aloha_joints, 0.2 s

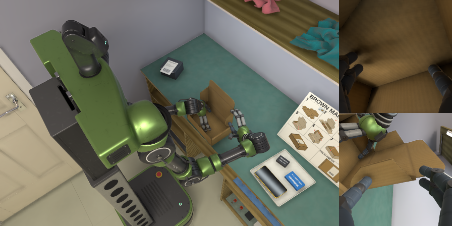R joints 15 10 89 46 -104 -74, 553 -127 942, 27 96 -11, 23 4 97, 81, tips 0 -50 146, 12 48 147, -12 48 147. L joints -29 0 93 -35 -66 -91, 522 24 779, 25 -28 -93, 71 71 -2, 116, tips 0 66 145, 12 -70 145, -12 -64 147. Torso joints 640. Base. Camera -48 -636 2121, 25 52 -82, 82 -57 -11
[-0.500, 0.005, 1.616, -0.608, -1.145, -1.588, 0.92, 0.000, 0.066, 0.145, 0.012, -0.070, 0.145, -0.012, -0.064, 0.147, 0.263, 0.172, 1.552, 0.797, -1.808, -1.290, 0.64, 0.000, -0.050, 0.146, 0.012, 0.048, 0.147, -0.012, 0.048, 0.147, 0.640, 0.000, 0.000, 0.000]

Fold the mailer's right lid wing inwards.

[-0.500, 0.007, 1.582, -0.613, -1.126, -1.570, 0.90, 0.000, 0.066, 0.146, 0.012, -0.064, 0.147, -0.012, -0.065, 0.147, 0.287, 0.234, 1.358, 0.937, -1.856, -1.238, 0.63, 0.000, -0.048, 0.146, 0.012, 0.048, 0.146, -0.012, 0.048, 0.146, 0.640, 0.000, 0.000, 0.000]
